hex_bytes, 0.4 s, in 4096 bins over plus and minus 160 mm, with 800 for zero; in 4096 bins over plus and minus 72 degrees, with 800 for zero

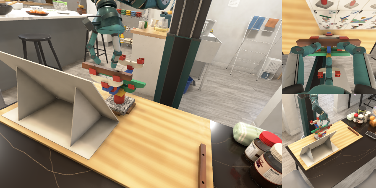R -94 176 474, 0 100 1, -61 -1 79, 52, tips 0 -34 153, 30 17 153, -29 17 153. Base. Camera 444, 6 54 84, 99 -12 0

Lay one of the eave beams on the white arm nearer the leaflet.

7ED8057FD8038057FEA6B800800800800800800800800800800800800
